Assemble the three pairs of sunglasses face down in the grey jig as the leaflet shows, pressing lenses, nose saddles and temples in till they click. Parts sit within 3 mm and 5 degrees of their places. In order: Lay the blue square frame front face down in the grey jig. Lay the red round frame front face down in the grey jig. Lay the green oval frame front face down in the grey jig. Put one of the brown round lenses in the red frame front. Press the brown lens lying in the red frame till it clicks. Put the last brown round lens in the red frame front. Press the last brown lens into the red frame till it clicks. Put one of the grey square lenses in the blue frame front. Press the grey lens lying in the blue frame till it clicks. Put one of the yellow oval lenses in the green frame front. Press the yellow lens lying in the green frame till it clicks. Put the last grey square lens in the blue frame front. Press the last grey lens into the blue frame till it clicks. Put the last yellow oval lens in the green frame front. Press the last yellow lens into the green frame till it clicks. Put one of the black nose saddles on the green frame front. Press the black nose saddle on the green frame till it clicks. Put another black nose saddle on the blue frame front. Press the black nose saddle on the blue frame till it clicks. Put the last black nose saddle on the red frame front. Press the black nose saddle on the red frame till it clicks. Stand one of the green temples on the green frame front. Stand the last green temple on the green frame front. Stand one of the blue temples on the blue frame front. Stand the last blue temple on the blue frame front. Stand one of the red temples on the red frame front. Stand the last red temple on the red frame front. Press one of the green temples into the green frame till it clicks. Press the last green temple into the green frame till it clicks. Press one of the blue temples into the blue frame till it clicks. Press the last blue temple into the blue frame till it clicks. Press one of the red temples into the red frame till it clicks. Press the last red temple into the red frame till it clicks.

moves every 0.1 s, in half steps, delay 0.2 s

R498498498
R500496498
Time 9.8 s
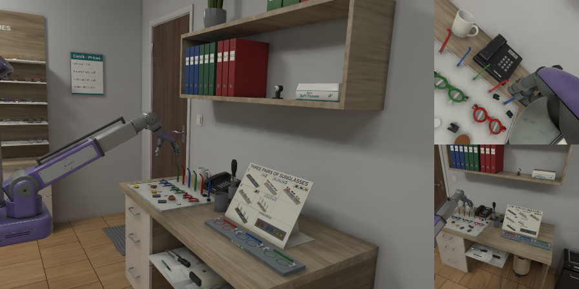C509 R435589703500600500582500557093t515490622i521603619m504605623r487605619l472601598e395550672

R500490498e502492498
R500480498e502482498
R498468498e500470498
R498460498e498460500
R498454498e500454500
R498444498e500448500
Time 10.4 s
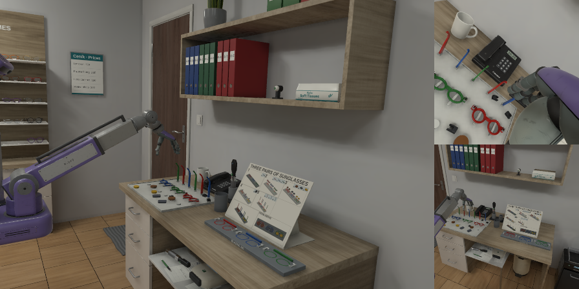C509 R435584703500600500582500557093t515490622i521603619m504605623r487605619l472601598e395544672

R500442498e502446500
R500448498e502450500
R500450498e500450500
R498448498e500450500
R498448498e500450500
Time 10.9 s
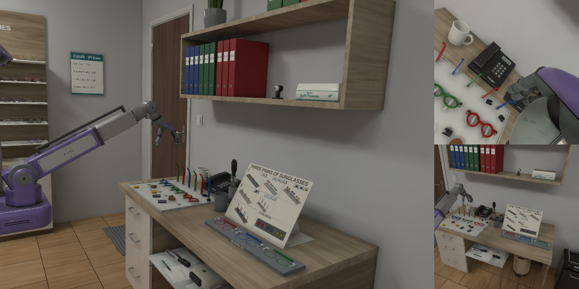C509 R435572703500600500582500557093t515490622i521603619m504605623r487605619l472601598e395532672

R498450498e500452500
R498450498e500452500
R498444498e500446500
R500444498e502448502
R500450498e500450500
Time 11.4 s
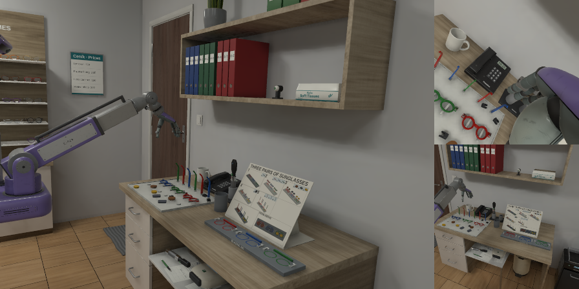C509 R434560703500600500582500557093t515490622i521603619m504605623r487605619l472601598e395519672

R500450498e502452500
R498450498e500452500
R498448498e500450500
R498446498e500450502
R498450498e500452500
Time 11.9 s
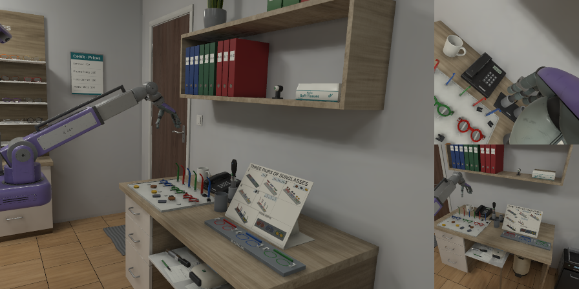C509 R435547703500600500582500557093t515490622i521603619m504605623r487605619l472601598e395507672

R498450498e500452500
R500450498e502452498
R500452498e502452498
R498452498e500454500
R498448498e498448498
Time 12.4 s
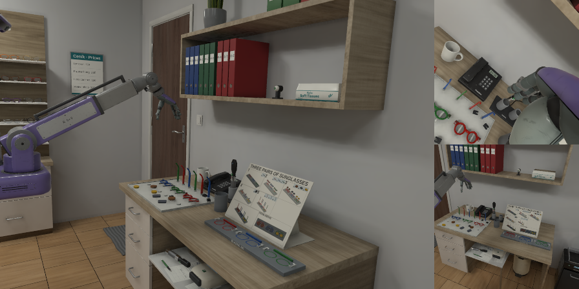C509 R435535703500600500582500557093t515490622i521603619m504605623r487605619l472601598e395495672

R498448498e500450500
R500452498e502454500
R500462498e500462500
R498470498e500472500
R498480498e498480500
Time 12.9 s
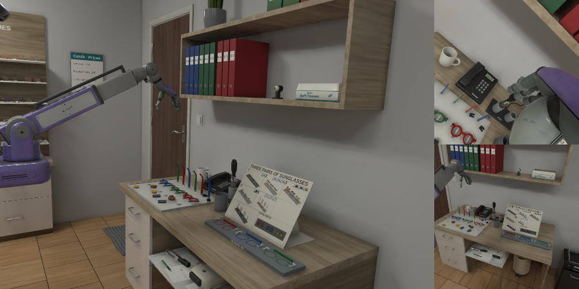C509 R435524703500600500582500557093t515490622i521603619m504605623r487605619l472601598e395484672

hold
hold
hold
hold
hold
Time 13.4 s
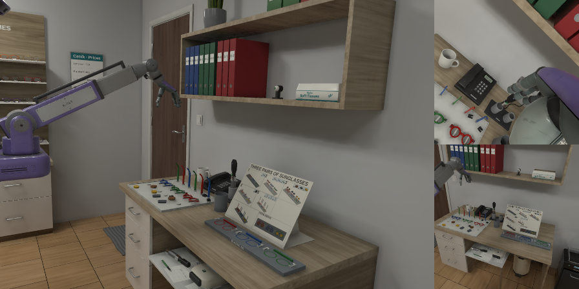C509 R435521703500600500582500557093t515490622i521603619m504605623r487605619l472601598e395482672

hold
Rm500499500
Ri498500500m500488501r500493502l500499501
Ri496500500m500458493r500469502l501484506
Ri495500500m501445481r502440484l505455503
Rm502451469r503438461l508440484
Rr501461458l508453470
Rm501490486r501487474l505477474
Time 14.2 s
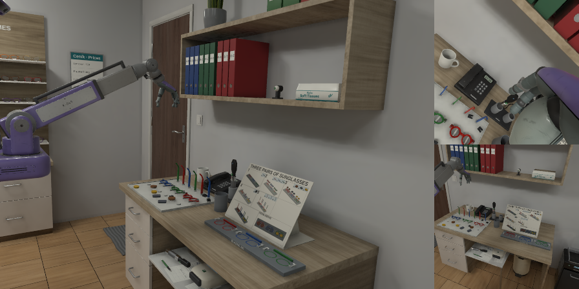C509 R435521703500600500582500557074t515490622i517603619m504555611r490557614l475569605e395482672

Rm501496492l502493484
Rm500497494r501499498l502498496
R498498500500504502500t500504500i500497501m500498496r501499499l502499495
R497500506499512504500t500507500i499494502
R497502514497522508500t500510500i499491502r500500499
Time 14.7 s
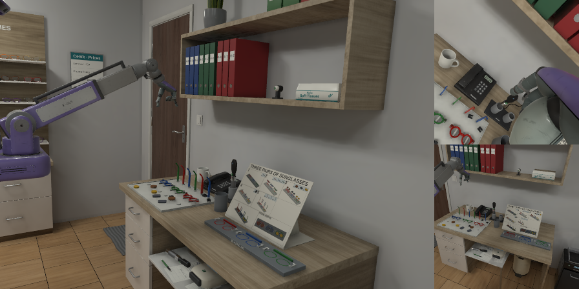C509 R435521703500600500582500557065t515490622i516603619m506537588r491532579l480533574e395482672

R496504520496532509500t500510500i500490502
R496504524496538511500t500511500i500491502l501500499
R493504525496542513500t500511500i500495501
R493504525497542514500t500510500i500495501
R493504525497542514500t500507500i500493501
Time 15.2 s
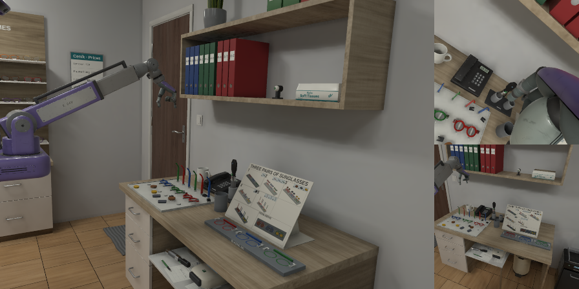C509 R434522707492600498593508536043t515505622i515590622m506536587r491531578l481533571e395480683

R496506524499540514500t500506500i500491501
R496506524499540514500t500504500i500489500
R496506524501540514500t500504500i500490500
R494504523502542513500t500505500i500492500
R494504523504542513500t500506500i500497500
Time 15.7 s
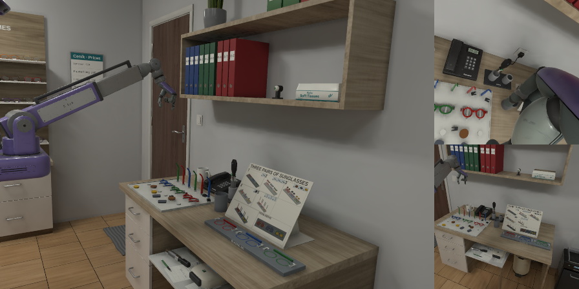C509 R432524714480598502598520502025t515516622i515577623m506536587r491531578l481533571e398479695

R494504523504540513500t500496500i500497500
R494506521506540513500t501511497i501483497m500499498r500499498l501499499
R494506521506540513500t500501500i499499500m500500499r499500500l501500500
R492506521506542513500t500504500r500500501
R492504523508542514500m500501501r500500501
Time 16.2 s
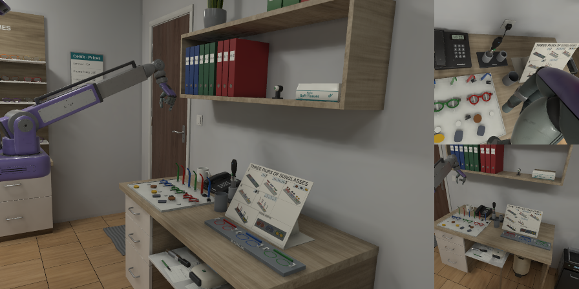C509 R430526721472595514590531470011t515524621i516563622m506536586r491531577l481532570e401479704

R492504523508542512500i500503500
R492504521510540510500
R492506519510540510500r500500499
R492506519510540510500
R492506521510542510500
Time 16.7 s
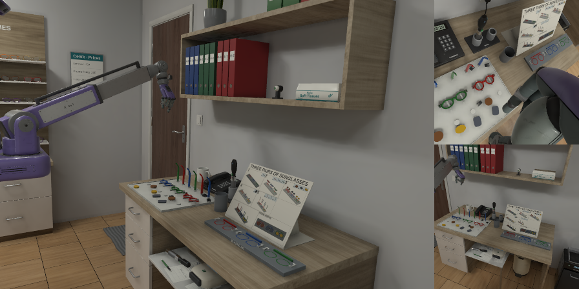C509 R428527728471591531571542444014t515524622i515570623m506537587r491531579l482532570e404480709

R490504521511542508500
R490504521513540506500
R490506521513540506500
R490506519511536506500
R494504513509528504500
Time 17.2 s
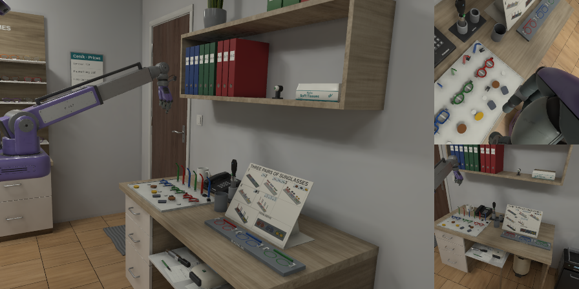C509 R427529734479585548545552428014t515524622i515571623m506537587r491531578l482532570e405481712

R495500507506518501500
hold
hold
hold
hold
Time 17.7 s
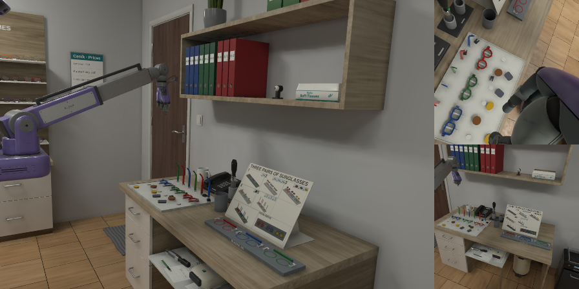C509 R426530737486582555531557424014t515524622i515571623m506537587r491531578l482532570e404482713

hold
R499496494
hold
R499496494
R499496496
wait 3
B505497500
B516490500
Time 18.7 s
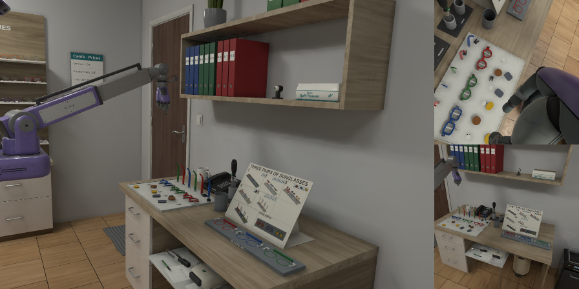C509 R426529737486582555531557424014t515524622i515571623m506537587r491531578l482532570e404482713

B528483500
B538477500
B546472500
B551469500
B553468500
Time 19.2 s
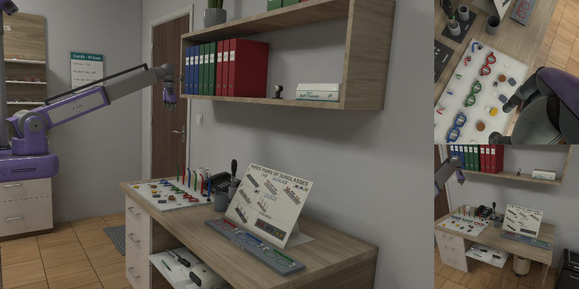C509 R441529737486582555531557424014t515524622i515571623m506537587r491531578l482532570e422482713

B551468499
B547470499
B540476500
B531482500
B519489500
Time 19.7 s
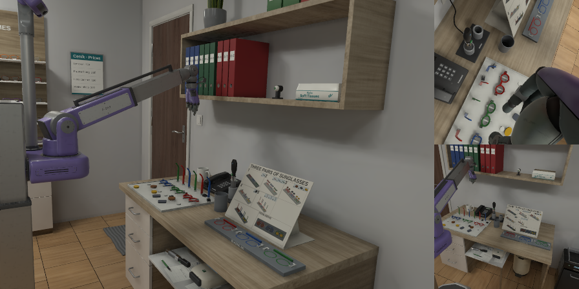C509 R473530739486582555531557424014t515524622i515571623m506537587r491531578l482532570e452482715

hold
hold
hold
hold
hold
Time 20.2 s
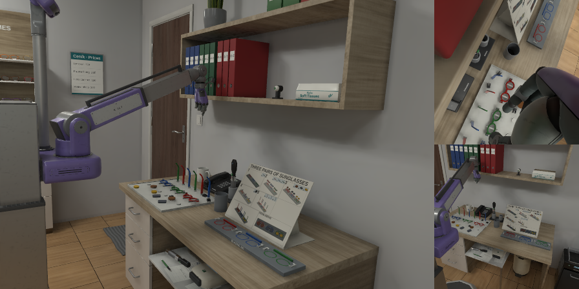C509 R479529740486582556531557424014t515524622i515571623m506537587r491531578l482532570e457482715

hold
hold
R487520504498500498500
R473544513495500493500
R455574524492500490500
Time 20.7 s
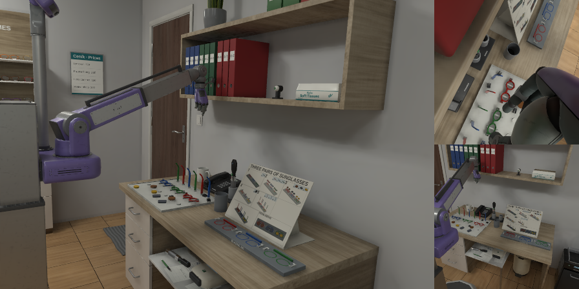C509 R480530740486582555531557424014t515524622i515571623m506537587r491531578l482532570e457483716

R444590528490500488500
R439604532488500486500
R439604532488500486500
R439604534488500486500
R439604534488500486500
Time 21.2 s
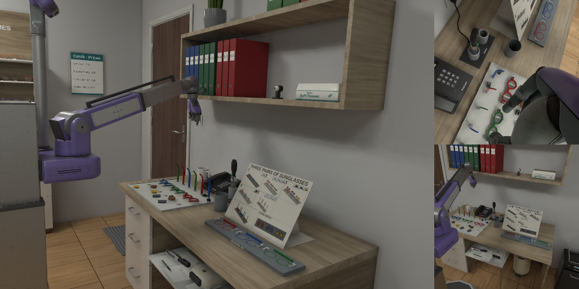C509 R468550747494587549536548420014t515524622i515571623m506537587r491531578l482532570e441503726

R439604534489498484500
R439604532489498484500
R439604532491498484500
R437604533490498486500
R439604534490498486500
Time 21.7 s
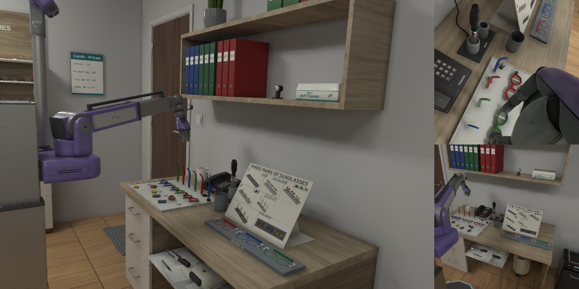C509 R454577755505591540542535416014t515524622i515571623m506537587r491531578l482532570e422527737

R439604534491498484500
R439604534491498484500
R437604531491496484500
R439604532491496484500
R439604534491496484500
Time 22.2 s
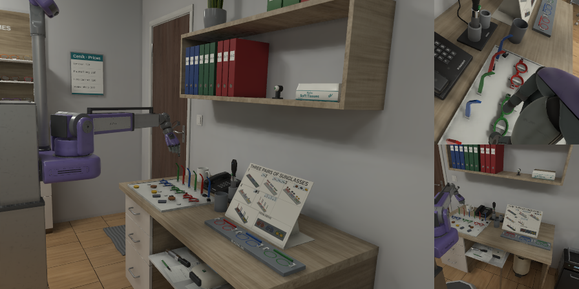C509 R440603764517593533547522415014t515524622i515571623m506537587r491531578l482532570e403553747

R439604534491496484500
R439604534491496484500
R439604532493496484500
R444598530493496484500
R453580524494496489500
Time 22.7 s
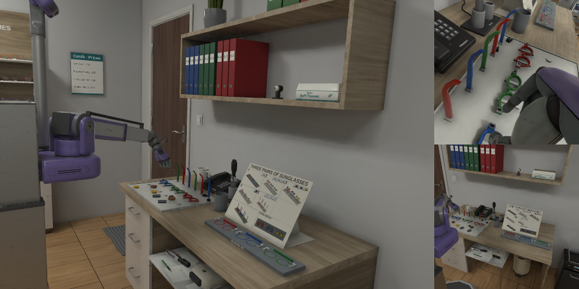C509 R425629772529592526552507415014t515524622i515571623m506537587r491531578l482532570e385579758

R467556516495498493500
R482530507
R493510503500500498500
hold
R500496498
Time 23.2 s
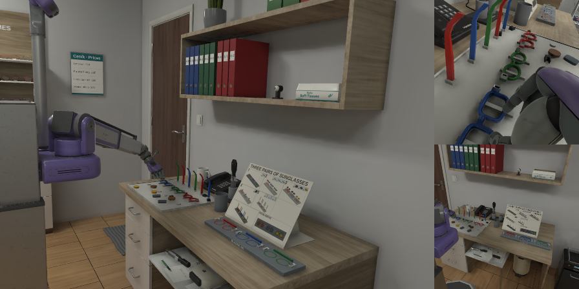C509 R417644777536591523554500416014t515524622i515571623m506537587r491531578l482532570e377593763

hold
hold
hold
R502498498
hold
hold
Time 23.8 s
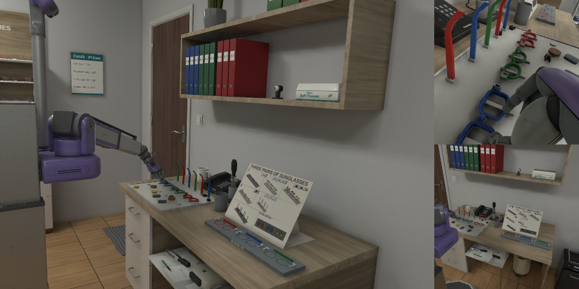C509 R417644777536590523554500416014t515524622i515571623m506537587r491531578l482532570e377593763

hold
R516510503500498500500
R529522507
R531530508500498502500
R519530506
R510518502
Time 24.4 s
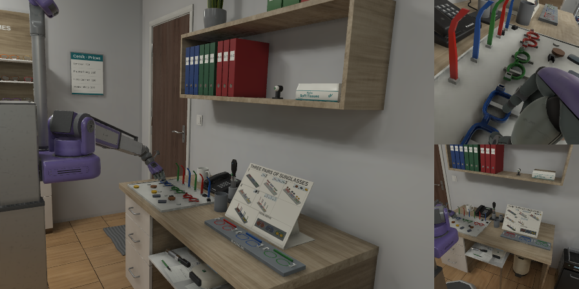C509 R421647778535591523555500416014t515524622i515571623m506537587r491531578l482532570e380596765

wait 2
R500498498
Ri500501500
Rt500503500i500498500
Rt500504500i500497500
Rt500504500i500497500
Rt499504500i500496500
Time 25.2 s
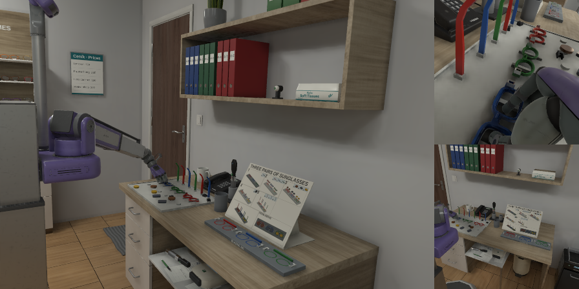C509 R423651779535591523555500417012t515526622i515569623m506537587r491531578l482532570e382598765

Rt499504500i500495499
Rt500501500i500499500
Rt500504499i501496500m500499499r500500499
Rt500509497i501491499m500498496r500499496l501499497
Rt500510497i501489498l502499496
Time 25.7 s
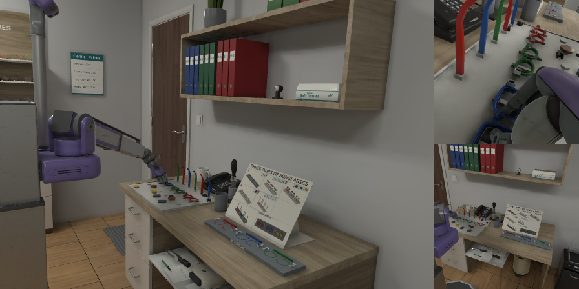C509 R423651779535591523555500417008t515528622i515566623m506536587r491531578l482532570e382598765

Ri501491498m500498496r500499496
Rt500507498i500495499m501498496r500499496l502499496
Rt500505499i500496500m501498496r500499496l501499496
Rm500499496r500499496
R500496498r500500497l500501499
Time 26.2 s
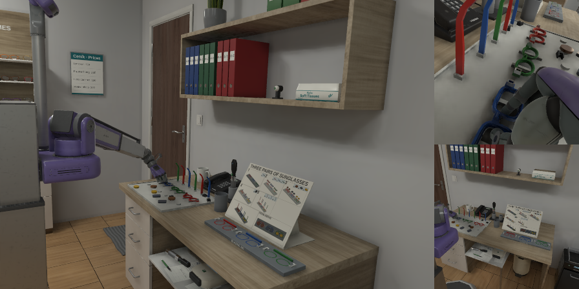C509 R423651779535591523555500417005t515529622i515566623m507533580r492530573l483531564e382598765

R501480496m500501499l500501501
R504462491
R508458479
R517464462
R532472435
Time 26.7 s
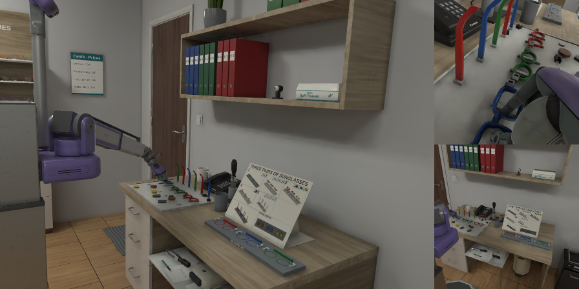C509 R423646777535591523555500417006t515529622i515565623m507534578r492530571l483531563e382594764

R548474407
R557482390
R561488389
R561494389
R561496389t501506498
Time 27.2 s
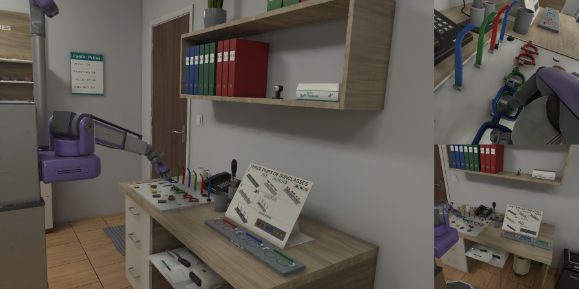C509 R434641757534591524556501417006t515529622i515565623m507534578r492530571l483531563e391589743

R561496387
R563496388t501508498i501494499m500500499r500500498l501500500
R563498388t501506498i501495499
R563498388t501507498i501494499
R564498386t501508498i501493499m500499498r500500497
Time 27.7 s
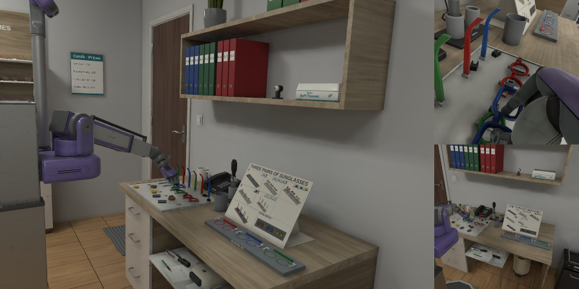C509 R449640730534591524556501417005t515529622i515565623m507534578r492530571l483531562e403588718

R564496386498502498500i501491499m500499497r500500496l501500499
R563498388t501509497i501490498m500499496r500499496l501500498
R563498388t501511497i501490498m500499496r500499496l501500497
R564498386m500500496r500500496
R564498386r500500496l500500498
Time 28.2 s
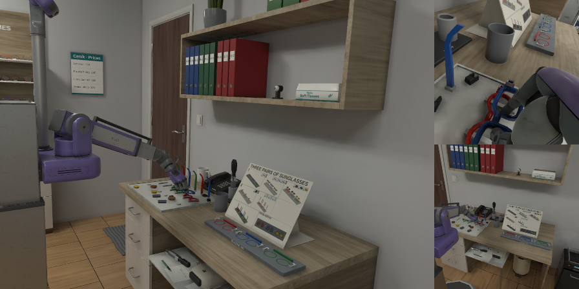C509 R465640703535591523555500417004t516529622i515565623m507533573r492529568l483531559e415587694

R561498387m500500498
R563496388
R563496388
R563498388
R563498388
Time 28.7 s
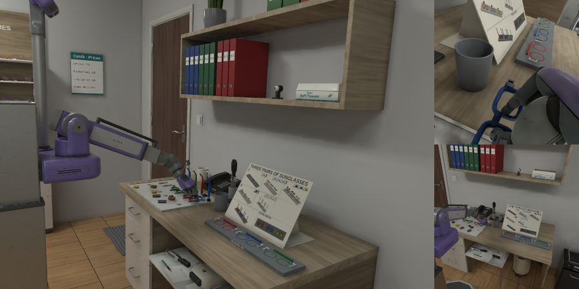C509 R480640676535591523555500417004t516530622i515565623m507533570r492529565l483531557e426586671

R563498388
R563498388
R563498388
R565498388
R565500390
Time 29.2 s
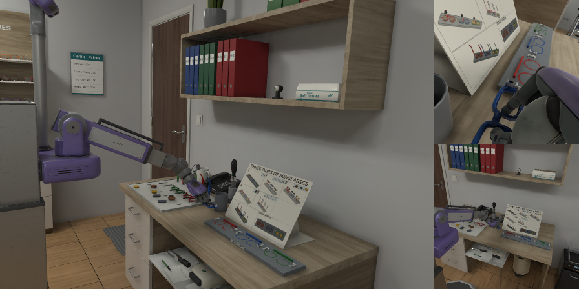C509 R495640649535591523555500417004t516530622i515565623m507533570r492529565l483531557e439586649

R565502390
R565502390
R565504390
R565504390
R565506390498504500500
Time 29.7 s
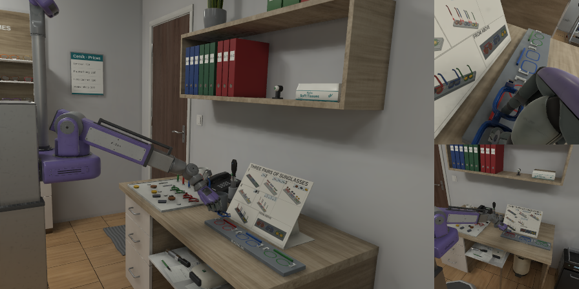C509 R511641622535591523555500417004t516530622i515565623m507533570r492529565l483531557e452587628

R565508390
R565510392
R565510390500500498500
R565510392
R561508399
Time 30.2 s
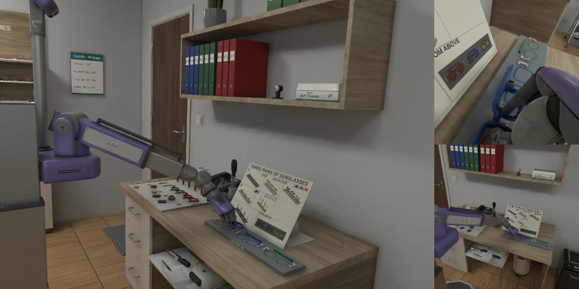C509 R526643595535591522554500416004t516530622i515565623m507533570r492529565l483531557e468590606

R549504422
R534502447
R517500473
Rt501507498i501493499
Rt501505499i501495499m500500503r499501500l501500503
